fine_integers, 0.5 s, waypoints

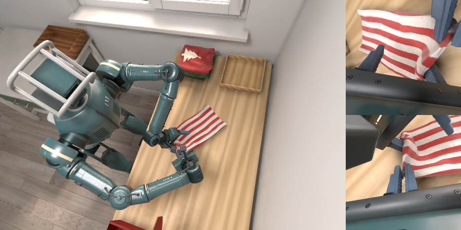R 453 25 67, -60 37 -70, 53 85 -1, 8. L 432 107 52, 43 46 -78, -42 -66 -62, 76. Base. Camera 661 -157 1045, -30 33 -89, 90 42 -14
45296,2481,6689,-6607,-22740,-2650,828,43183,10704,5160,-23870,7519,-3835,7610,0,0,0

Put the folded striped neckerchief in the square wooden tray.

45227,2258,6274,-6607,-22741,-2639,558,42561,10941,5056,-23920,7249,-3268,7610,-1,0,3
